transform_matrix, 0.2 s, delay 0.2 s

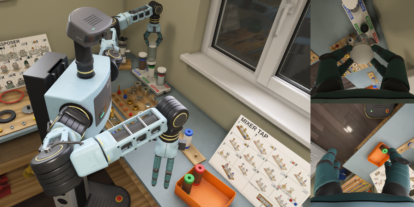R 401 -265 402, 0 0 -100, 0 100 0, 112, tips 19 -66 131, 19 66 131, -19 66 131, -19 -66 131. L 191 721 326, 1 -1 -100, 96 27 0, 41, tips 19 28 130, 19 -29 131, -19 -30 131, -19 29 131. Base. Camera 412 -782 1061, -9 77 -63, 98 17 8
right matrix: -1.000 0.000 -0.001 0.401 0.000 1.000 0.000 -0.265 0.001 0.000 -1.000 0.402; gripper: 0.112; thumb: 0.019 -0.066 0.131; index: 0.019 0.066 0.131; middle: -0.019 0.066 0.131; ring: -0.019 -0.066 0.131
left matrix: -0.269 0.963 0.006 0.191 0.963 0.269 -0.011 0.721 -0.012 0.003 -1.000 0.326; gripper: 0.041; thumb: 0.019 0.028 0.130; index: 0.019 -0.029 0.131; middle: -0.019 -0.030 0.131; ring: -0.019 0.029 0.131
base: 0.000 0.000 0.000

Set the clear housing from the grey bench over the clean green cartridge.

right matrix: -1.000 0.000 -0.002 0.401 0.000 1.000 0.000 -0.265 0.002 0.000 -1.000 0.402
left matrix: -0.456 0.890 -0.001 0.190 0.890 0.456 -0.003 0.762 -0.002 -0.002 -1.000 0.313; gripper: 0.026; thumb: 0.019 0.007 0.123; index: 0.020 0.005 0.118; middle: -0.018 0.005 0.117; ring: -0.018 -0.004 0.118
